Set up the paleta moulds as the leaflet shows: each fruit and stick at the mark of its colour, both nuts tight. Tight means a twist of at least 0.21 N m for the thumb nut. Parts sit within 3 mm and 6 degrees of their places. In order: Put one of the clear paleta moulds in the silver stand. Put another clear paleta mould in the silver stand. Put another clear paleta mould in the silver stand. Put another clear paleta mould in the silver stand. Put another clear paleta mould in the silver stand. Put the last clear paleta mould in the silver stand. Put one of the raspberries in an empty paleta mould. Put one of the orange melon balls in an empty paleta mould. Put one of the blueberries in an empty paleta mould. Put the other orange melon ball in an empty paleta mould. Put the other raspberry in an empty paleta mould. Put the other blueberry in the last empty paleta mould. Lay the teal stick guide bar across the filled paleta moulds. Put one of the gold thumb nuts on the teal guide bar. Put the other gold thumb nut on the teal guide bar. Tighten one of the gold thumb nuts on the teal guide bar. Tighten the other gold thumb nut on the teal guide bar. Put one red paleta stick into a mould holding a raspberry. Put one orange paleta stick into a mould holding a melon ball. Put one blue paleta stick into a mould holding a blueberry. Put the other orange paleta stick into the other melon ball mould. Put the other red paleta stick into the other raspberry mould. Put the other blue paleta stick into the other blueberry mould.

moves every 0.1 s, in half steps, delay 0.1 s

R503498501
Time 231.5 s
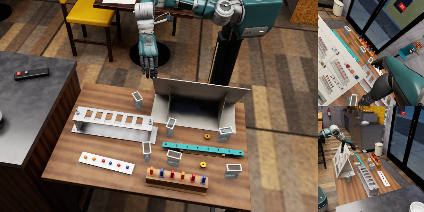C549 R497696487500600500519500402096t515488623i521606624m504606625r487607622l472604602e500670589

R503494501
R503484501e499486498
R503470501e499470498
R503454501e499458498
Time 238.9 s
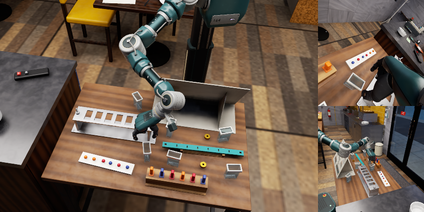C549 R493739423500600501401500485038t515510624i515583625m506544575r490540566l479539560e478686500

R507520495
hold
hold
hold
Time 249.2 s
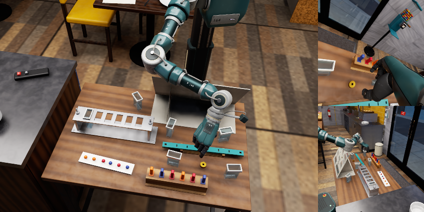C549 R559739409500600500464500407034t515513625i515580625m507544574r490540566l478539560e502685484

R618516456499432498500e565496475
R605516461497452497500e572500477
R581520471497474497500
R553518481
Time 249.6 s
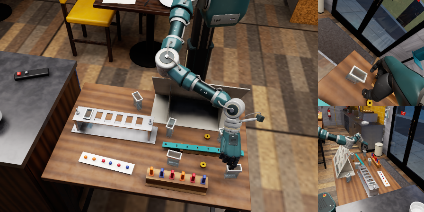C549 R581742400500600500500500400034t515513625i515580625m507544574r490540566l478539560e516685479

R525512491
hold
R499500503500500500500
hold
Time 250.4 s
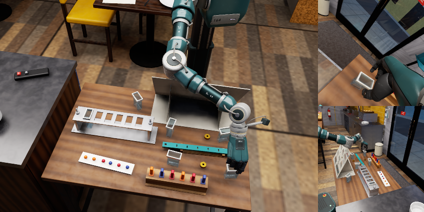C549 R584744399500600500501500400034t515513625i515580625m507544574r490540566l478539560e520685479

R498522501t500505500i500495500
R498528501t500504500i500495500
R501526502t500504500i500495500
R503516503t500504500i500495500
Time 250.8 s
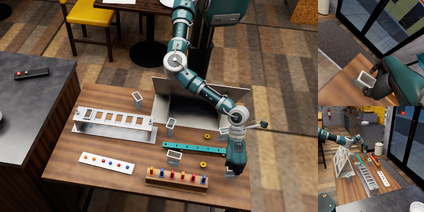C549 R584749399500600500501500400024t515519625i515573626m507543574r490540566l478539560e521688479

Rt500504500i500494500
Rt500505500i500494500
Rt500505500i500494500
Rt500502499i500497499
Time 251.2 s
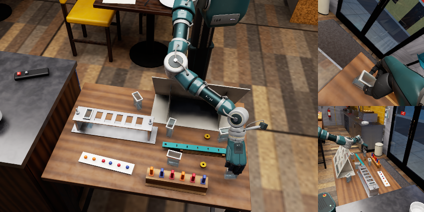C549 R584750399500600500501500400018t515523625i515568626m507543574r490540566l478539560e522688479

R499494503t500506498i501493498m500500499r500500499l501500499
R496476506500502500500t501510498i502490497m500500497r500500497l501500497
R488456508500504500500t501512497i502489497
R462440518500508500500i501489497m500500497r500500497l501500497
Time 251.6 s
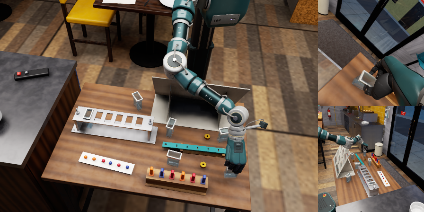C549 R583747399501600500500500400017t515523624i516567625m507544572r490540564l479539558e521687479

R432434528501512502500m500500497r500500497l501500497e428472506
R404438540503522503500t501512498m500500497r500500497e414470513
R391448545506532504500m500500497r500500497l500500498e416474521
R383458548506540506500e422478525
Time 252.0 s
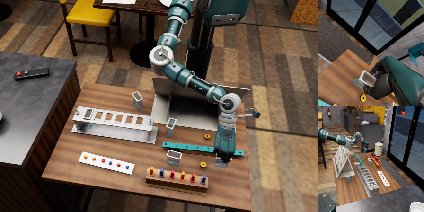C549 R568735405499600500489500401016t515523624i515566625m507544568r490540561l480539554e507682481

R381464548506546506500m500500497r500501497l500501498
R380470551508550506500
R377474550510550505500m500500497
R376476550510550505500m500501498r499501499l500501499
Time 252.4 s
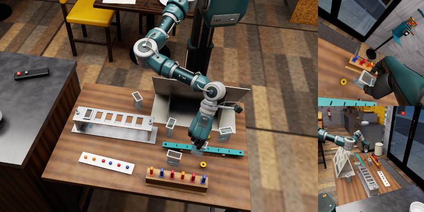C549 R540728415497600506454504411016t515524624i515566625m507544564r491541558l479540552e488678488

R373478549510550505500e439478538
R374480551510550503500e442474540
R374480551510550503500r500501499l500501499
R376482550510550503500
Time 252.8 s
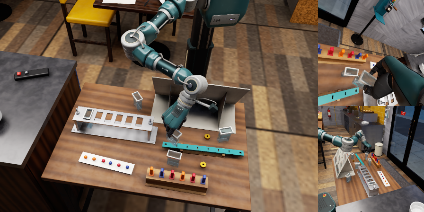C549 R517724424498599512430507429017t515524624i515566625m507545563r490541557l479541552e479675495

R376484550509550501500
R373486549511550500500
R373486549510550499500
R374488551510548499500
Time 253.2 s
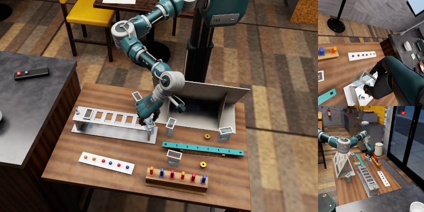C549 R488721434505598519408511463017t515524624i515566625m507545563r490542556l478542551e466670507

R374488551508548499500
R374490551508548497500
R376492550508546497500
R374498551506540498500
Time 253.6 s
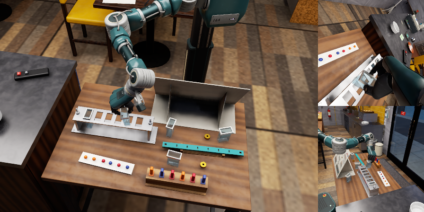C549 R466720443513597521401515492017t515524624i515566625m507545563r490542556l478542551e461667514

R377502550506532498500
R387508546504522499500
R404516540502512499500
R434524530500506500500
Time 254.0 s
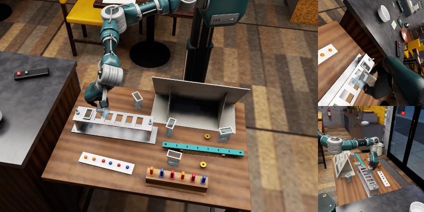C549 R439722453519596521402517513017t515524624i515566625m507545563r490542556l478542551e456663523

R460526520
R484518510
R495506504
Rt500512497r500501499
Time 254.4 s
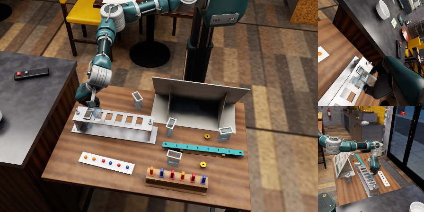C549 R434726455520596521402517514017t515524624i515566625m507545563r490542556l478542551e455663525

hold
hold
R504504505498500501500
R504510505497498503500
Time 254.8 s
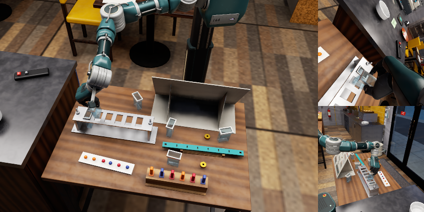C549 R434726455519596521402517514017t515524624i515567625m507545563r490543556l478542551e455663525

R502510506
R503506503500500506500
R513506500502500516500e505504490
R525508498503500527500e508506480
